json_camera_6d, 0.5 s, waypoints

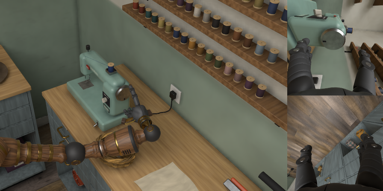R -85 840 1109, -5 77 64, 17 -63 76, 126, tips 0 -75 145, 23 74 147, 0 74 147, -23 74 147. L -63 20 1679, -42 -62 66, 6 -75 -66, 126, tips 0 76 145, 23 -74 147, 0 -74 147, -23 -74 147. Camera 2202, 5 -77 -64
{"right": {"position": [-0.085, 0.840, 1.109], "rotation": [-0.984, -0.149, 0.098, 0.170, -0.626, 0.761], "gripper": 0.126, "thumb": [0.000, -0.075, 0.145], "index": [0.023, 0.074, 0.147], "middle": [0.000, 0.074, 0.147], "ring": [-0.023, 0.074, 0.147]}, "left": {"position": [-0.063, 0.020, 1.679], "rotation": [-0.904, 0.239, -0.355, 0.060, -0.750, -0.659], "gripper": 0.126, "thumb": [0.000, 0.076, 0.145], "index": [0.023, -0.074, 0.147], "middle": [0.000, -0.074, 0.147], "ring": [-0.023, -0.074, 0.147]}}

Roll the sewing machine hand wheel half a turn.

{"right": {"position": [-0.085, 0.839, 1.110], "rotation": [-0.984, -0.148, 0.097, 0.170, -0.626, 0.761], "gripper": 0.126, "thumb": [0.000, -0.075, 0.145], "index": [0.023, 0.074, 0.147], "middle": [0.000, 0.074, 0.147], "ring": [-0.023, 0.074, 0.147]}, "left": {"position": [-0.069, 0.024, 1.683], "rotation": [-0.890, 0.253, -0.378, 0.057, -0.762, -0.645], "gripper": 0.126, "thumb": [0.000, 0.076, 0.145], "index": [0.023, -0.074, 0.147], "middle": [0.000, -0.074, 0.147], "ring": [-0.023, -0.074, 0.147]}}
